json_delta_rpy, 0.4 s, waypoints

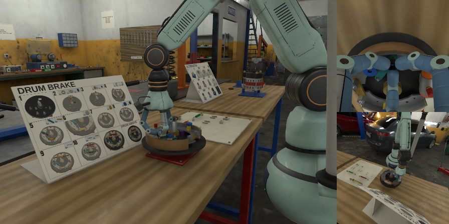R 395 169 87, 0 0 -100, 80 -60 0, 10, tips 0 -13 132, 11 6 132, -11 7 132. Base. Camera -9 787 355, 49 -83 -25, -86 -51 -1

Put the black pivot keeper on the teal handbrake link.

{"arm": {"position": {"x": 0.2, "y": -1.1, "z": -8.4}, "grip": 0.00, "thumb": {"thumb_x": 0.0, "thumb_y": 7.9, "thumb_z": -5.7}, "index": {"index_x": -11.6, "index_y": -6.5, "index_z": -9.3}, "middle": {"middle_x": 11.2, "middle_y": -6.8, "middle_z": -9.2}}, "base": {"forward": 0.1, "left": 0.0, "turn_left": 0.0}}
